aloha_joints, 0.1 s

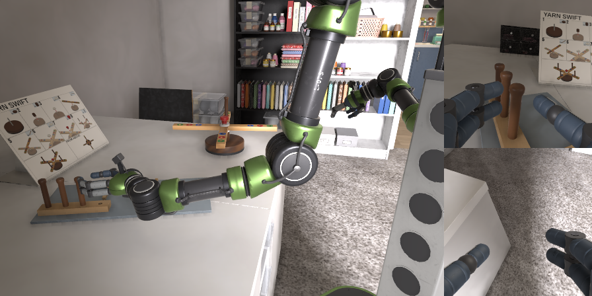R joints 31 -16 126 51 -82 63, 482 -329 146, 68 -18 -71, -26 -97 0, 59, tips 0 -39 145, 12 37 146, -12 37 146. L joints 63 4 77 93 -59 -8, 466 675 111, 72 69 -6, 69 -72 0, 32, tips 0 25 145, 12 -24 147, -12 -24 147. Torso joints 588. Base. Camera -390 728 511, 81 -45 -37, -49 -87 -1
[1.105, 0.061, 1.336, 1.618, -1.038, -0.132, 0.25, 0.000, 0.025, 0.145, 0.012, -0.024, 0.147, -0.012, -0.024, 0.147, 0.535, -0.281, 2.197, 0.886, -1.424, 1.094, 0.47, 0.000, -0.039, 0.145, 0.012, 0.037, 0.146, -0.012, 0.037, 0.146, 0.588, 0.000, 0.000, 0.000]

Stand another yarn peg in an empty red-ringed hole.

[1.109, 0.065, 1.331, 1.616, -1.036, -0.133, 0.25, 0.000, 0.024, 0.145, 0.012, -0.023, 0.146, -0.012, -0.023, 0.146, 0.535, -0.282, 2.197, 0.887, -1.424, 1.093, 0.48, 0.000, -0.039, 0.145, 0.012, 0.038, 0.146, -0.012, 0.038, 0.146, 0.588, 0.000, 0.000, 0.000]
